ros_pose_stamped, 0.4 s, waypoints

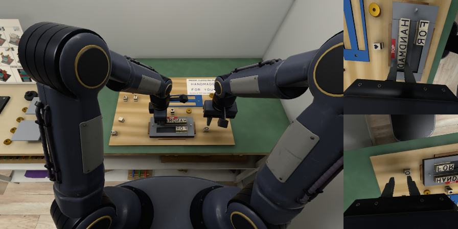R 382 -172 899, 0 -1 -100, 5 100 -1, 33. L 411 41 867, 0 0 -100, -100 0 0, 17. Base. Head 0 58. Camera 42 0 1497, 54 0 -84, 0 -100 0
right_pose: {position: {x: 0.3818, y: -0.1720, z: 0.8991}, orientation: {x: -0.027, y: -1.000, z: 0.003, w: 0.001}}
right_gripper: {position: 0.0328}
left_pose: {position: {x: 0.4110, y: 0.0413, z: 0.8668}, orientation: {x: 0.708, y: -0.706, z: 0.000, w: 0.000}}
left_gripper: {position: 0.0168}
base: {forward: 0.0000, left: 0.0000, turn_left: 0.000}
head: {pan: 0.000, tilt: 1.004}

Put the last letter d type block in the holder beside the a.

right_pose: {position: {x: 0.3821, y: -0.1719, z: 0.8994}, orientation: {x: -0.027, y: -1.000, z: 0.003, w: 0.001}}
left_pose: {position: {x: 0.4109, y: 0.0412, z: 0.8662}, orientation: {x: 0.708, y: -0.706, z: 0.001, w: 0.001}}
left_gripper: {position: 0.0298}
